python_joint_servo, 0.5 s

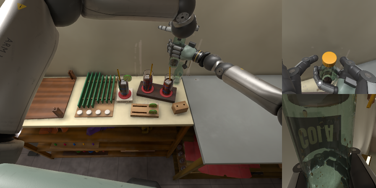R joints 67 33 -82 62 5 30 -17, 804 -55 307, 54 84 -1, -84 54 1, 0, tips 0 -7 141, 23 -1 142, 0 5 145, -23 -1 141. L joints 111 2 -109 77 -50 -36 -119, 776 -94 424, 89 -14 -42, -17 -99 -4, 50, tips 0 35 145, 23 -103 129, 0 -33 147, -23 -101 131. Torso joints 863. Base. Head 8 52. Camera 132 8 723, 61 9 -79, 14 -99 0
right.servo_j([1.161, 0.568, -1.437, 1.083, 0.086, 0.519, -0.303])
right.gripper.move(0.000)
right.move_thumb(0.000, -0.007, 0.141)
right.move_index(0.023, -0.001, 0.142)
right.move_middle(0.000, 0.005, 0.145)
right.move_ring(-0.023, -0.001, 0.141)
left.servo_j([1.937, 0.027, -1.901, 1.345, -0.875, -0.620, -2.080])
left.gripper.move(0.050)
left.move_thumb(0.000, 0.035, 0.145)
left.move_index(0.023, -0.103, 0.129)
left.move_middle(0.000, -0.033, 0.147)
left.move_ring(-0.023, -0.101, 0.131)
torso.move(0.863)
base.move(0.000, 0.000, 0.000)
head.move(0.140, 0.908)

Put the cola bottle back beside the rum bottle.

right.servo_j([1.164, 0.569, -1.439, 1.086, 0.081, 0.516, -0.302])
right.move_thumb(0.000, 0.015, 0.129)
right.move_index(0.023, -0.008, 0.139)
right.move_middle(0.000, -0.011, 0.137)
right.move_ring(-0.023, -0.008, 0.139)
left.servo_j([1.939, 0.036, -1.902, 1.352, -0.874, -0.619, -2.081])
left.gripper.move(0.049)
left.move_thumb(0.000, 0.034, 0.145)
left.move_index(0.023, -0.103, 0.128)
left.move_ring(-0.023, -0.103, 0.129)
head.move(0.143, 0.907)
